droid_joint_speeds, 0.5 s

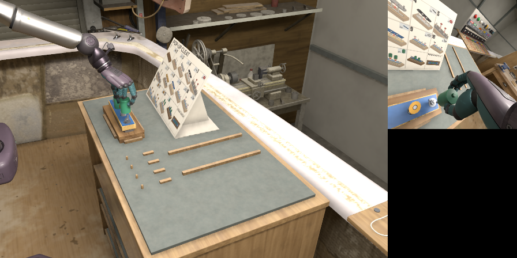R joints -62 31 -57 102 -9 39 65, 549 69 174, 0 0 -100, 71 -70 0, 31, tips 15 23 124, 24 69 125, 6 68 125, -10 41 57, -22 42 51. Torso joints 705. Base. Camera 266 -1140 792, 36 77 -52, 91 -42 0

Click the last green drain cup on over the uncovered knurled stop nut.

[-0.03, -0.01, 0.13, -0.06, 0.00, -0.07, -0.12, 0.83, 0.000, 0.000, 0.000, 0.000, 0.000, 0.000, 0.000, 0.000, 0.000, 0.001, 0.003, -0.003, 0.000, 0.000, 0.000, 0.000, 0.000, 0.000, 0.000]
